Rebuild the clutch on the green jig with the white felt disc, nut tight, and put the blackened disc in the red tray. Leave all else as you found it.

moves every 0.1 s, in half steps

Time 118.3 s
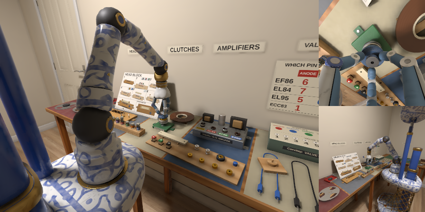C521 R501586452500600500599500485035t500475647i522512646m478513646e461479396

R502498499500392500500
R500500500500392500500
R500500500498394501500
R499500498498394501500
R500500500500394500500
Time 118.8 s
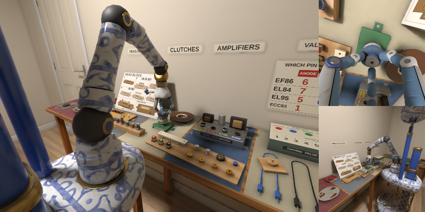C521 R501585452500600500567500574035t500475647i522512646m478513646e466478393

R500500500500394500500
R500500500500394500500
R502500499500394500500
R500498500500394500500
R500498500498394501500
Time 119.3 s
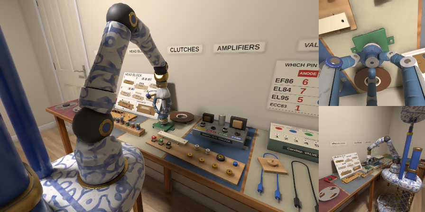C521 R501585452500600500476500597035t500475647i522512646m478513646e471478390

R500500500498392501500
R500500500500394500500
R500500500500394500500
R499500498500394500500
R500500500500392500500
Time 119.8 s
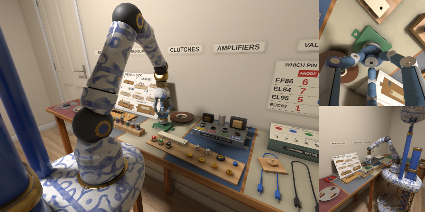C521 R501585452500600500406500533035t500475647i522512646m478513646e476479388

R502500499500394500500e513500495
R500500500500394500500
R500500500500394500500
R500500500500394500500t500503500i498499500m502499500
R500500500500394500500t500505500i496498500m504498500
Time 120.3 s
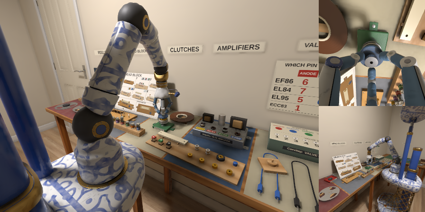C521 R501586452500600500419500441034t500475647i522512646m478512646e481479386

R499500498500400500500t500505500
R499500498500436500500t500505500i496498500m504498500
Rt500500499i496498500m504498500
Rt500503498i497499499m502499499
Rt500509496i491495496m508495496
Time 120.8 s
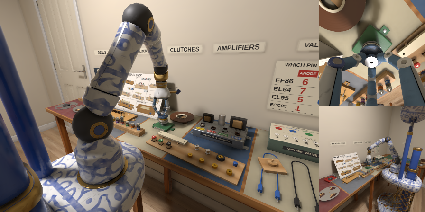C521 R501586452500600500455500410025t500479646i517510646m483510646e484480384

R500498500500500500500t500514494i486492492m513492492
Rt500511496i489494494m510494495
R500498500500508500500
R500498500500546500500
R500498500500588500500
R499498498500610500500t500510496i489493494m510493495
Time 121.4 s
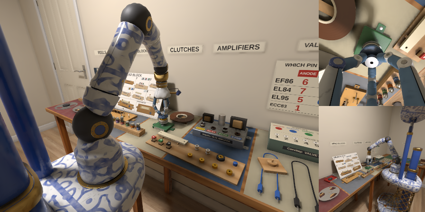C521 R501586452500600500429500429023t500480646i517509646m484510646e482480385

R499498498500614500500t500512495i487492493m512492494
R500498500500614500500t500513494i485492492m514491492
R500498500500614500500t500514494i485491492m515491492
R499498498500614500500
R499498498500612500500
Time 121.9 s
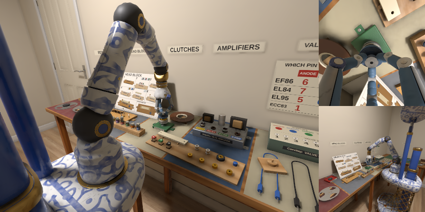C521 R501586452500600500404500527022t500481646i517509646m483510646e476478388

R499498498500612500500
R499498498500614500500
R499498498500614500500
R499498498500614500500
R499498498500614500500
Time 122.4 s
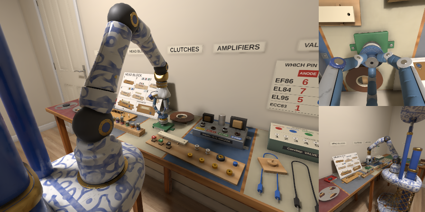C521 R501586452500600500474500597022t500481646i517509646m483510646e471478391

R499498498500614500500
R499498498500614500500
R499498498500614500500i484491491m515489491
R500498500500614500500
R500498500500612500500
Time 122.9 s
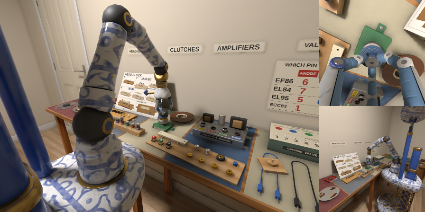C521 R501586452500600500571500571022t500481646i517510646m484510646e466478393

R499498498500612500500
R499498498500614500500
R499498498500614500500
R499498498500614500500
R499498498500614500500e470506513
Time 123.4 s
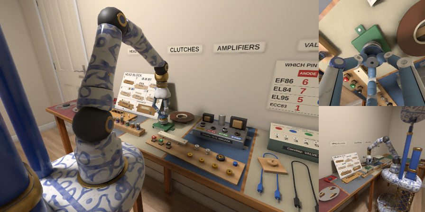C521 R501586452499600500597500474022t500481646i517510646m484510646e461479396

R499500498500614500500
R499500498499614498500
R499498498499614498500
R499498498500614500500
R499500498500612500500
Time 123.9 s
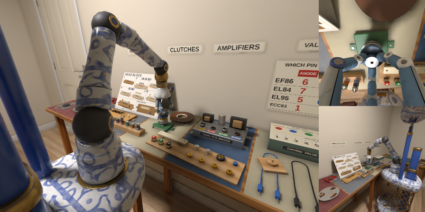C521 R501586452500600500526500403022t500481646i517509646m484510645e454481400

R500500500500614500500
R500500500499606498500t500510495i487494493m510492494
R499498498499566498500t500503499i495498498m504497498
R499498498500524500500t500499500i501500500m500501500
Rt500499500i501501500m499501500
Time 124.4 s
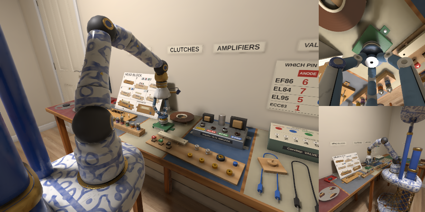C521 R501586452500600500456500410024t500479647i518510646m483510646e448483403

R500500500t500499500i502501500m499501500
Rt500498500i502501500m498501500
Rt500497500i503502500m497501500
Ri502501500m498501500
Ri501501500m498501500
hold
Rt500499500m498501501
Ri501501501
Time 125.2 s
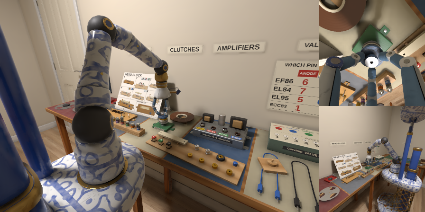C521 R501586452500600500456500410035t500475647i522512647m478513647e449483403

hold
Ri501501500
hold
R500500500500492500500
R500500500500454500500
R500498500500412500500
R502498499500390500500
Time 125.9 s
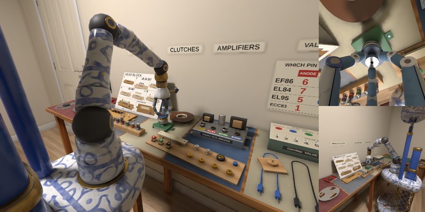C521 R501586452500600500498500400035t500475647i522513646m478513647e451482402

R502498499500386500500
R500500500500386500500
R500500500500388500500
R500500500500388500500
R500498500500386500500
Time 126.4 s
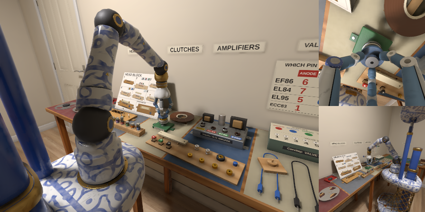C521 R501586452500600500586500448035t500475647i522513646m478513647e458480398

R500498500500386500500
R500500500500388500500
R500500500500388500500
R500498500498386501500
R500498500498386501500
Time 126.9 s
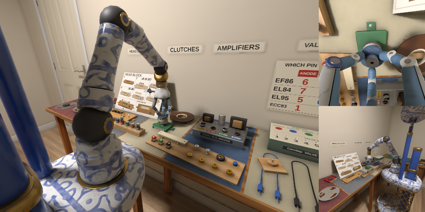C521 R501586452500600500587500549035t500475647i522513646m478513647e464479394

R500500500500388500500
R499500498500388500500
R501500497498388501500
R500500500498386501500
R501500502500386500500
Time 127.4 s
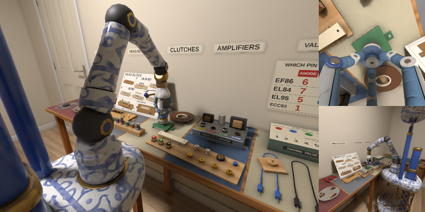C521 R501586452500600500503500600035t500475647i522513646m478513647e469478391

R500500500500386500500
R500500500500386500500
R500500500500388500500
R502500499500386500500
R499500498498386501500
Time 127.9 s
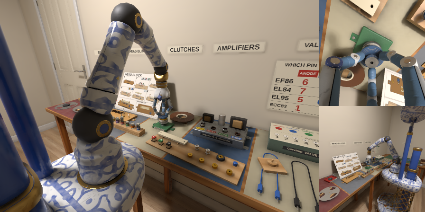C521 R501586452500600500415500552035t500475647i522513646m478513647e475478389

R500500500498386501500
R500500500500386500500
R500498500500388500500e514500492
R500498500500388500500
R500500500500386500500t500504500i498499500m503498500
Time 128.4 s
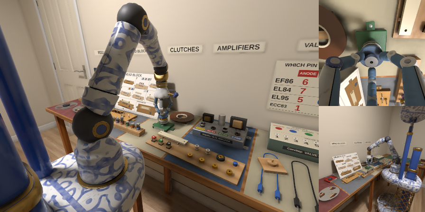C521 R501586452500600500412500452035t500475647i522513646m478513647e480479387

R502500499500386500500t500506500i496498500m505497500
R500500500500396500500t500506500
R500500500500434500500t500505500i496498501m505497500
R499500498500476500500t500501499i496498500m501499499
Rt500504498i497499499m505498498
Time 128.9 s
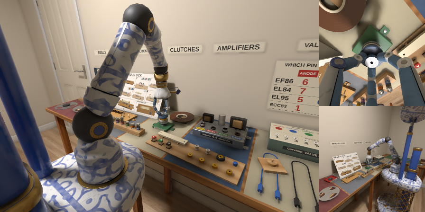C521 R501586452500600500456500410026t500479647i518510647m482510647e485480384

Rt500510495i491495495m511495494
Rt500513495i489494494m514493493
Rt500512495
R500498500500508500500t500513494i487493493m516492492
R500498500500546500500t500514493i486491492m517491491
R499498498500588500500t500513494i487492493m515492492
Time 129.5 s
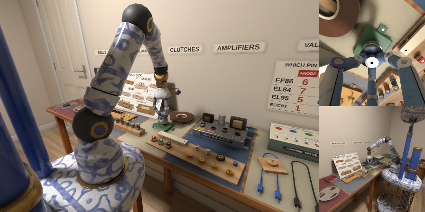C521 R501586452500600500436500423022t500481646i517509646m484510646e484480385

R499498498500608500500t500511495i489494494m512492494
R499498498500614500500t500513495i487493493m514491493
R499498498500616500500t500514494i485493492m516490492
R499498498500616500500t500515493i484492491m517489490
R499498498500614500500
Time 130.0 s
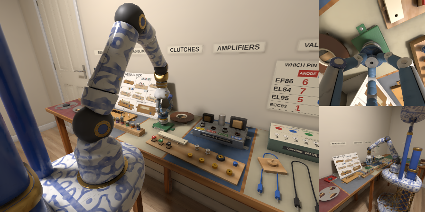C521 R501586452500600500401500516022t500481647i517509646m484509646e478479388

R499498498500612500500i485492492
R499498498500612500500
R499498498500614500500
R499498498500614500500
R499498498500614500500
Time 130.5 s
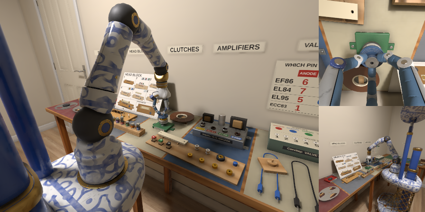C521 R501586452500600500464500593022t500481646i517510646m484510646e472478390

R500498500500614500500
R498498501500614500500
R497498499500612500500
R499498498500614500500
R500498500500614500500
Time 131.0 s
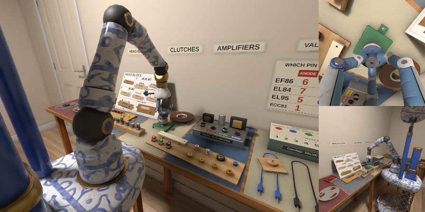C521 R501586452500600500563500578022t500481646i517510646m484510646e467478393

R500498500500614500500
R498498501502614499500
R498498501502612499500
R500498500500614500500
R500498500500612500500e472506516
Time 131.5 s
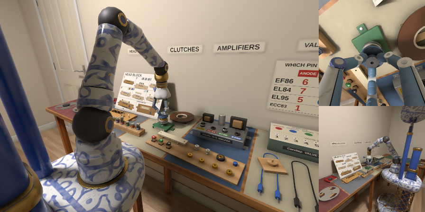C521 R501586452500600500599500484022t500481646i517510646m484510646e462479396

R500498500500614500500
R500500500500614500500
R500500500500612500500
R500498500500612500500
R500498500499612498500i484491491m516488490
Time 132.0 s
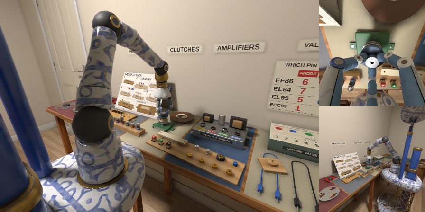C521 R501586453499600500536500407022t500481646i517510646m484510646e455481400

R499500498499614498500
R499500498500614500500
R499500498500606500500t500511495i488494494m512491493
R499498498500566500500t500504498i496498498m504497498
R499498498500524500500t500499500i500501500m500501500
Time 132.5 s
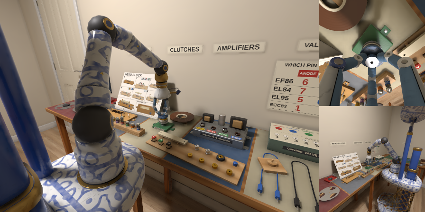C521 R500586453500600500456500410024t500480647i518509646m484510646e449483403

Ri501501500m499501500
Rt500499500i501501500m498501500
R500500500t500499500i502501500m498501500
Rt500497499i503502500m497502500
Rt500497499
Ri501501500m497501500
hold
